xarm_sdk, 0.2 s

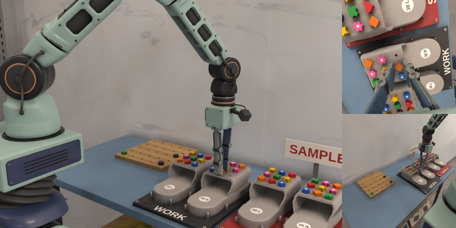R 417 -319 110, -1 0 -100, -100 -1 1, 22. Base. Camera -497 -849 536, 76 60 -25, 61 -79 -1
arm.set_servo_cartesian([417.4, -319.4, 110.4, 179.6, -0.2, -89.5])
arm.set_gripper_position(137)
base.move(0.0, 0.0, 0.0)

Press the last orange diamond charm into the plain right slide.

arm.set_servo_cartesian([417.4, -318.4, 110.4, 179.6, 0.1, -89.5])
arm.set_gripper_position(229)
base.move(0.1, 0.0, 0.0)
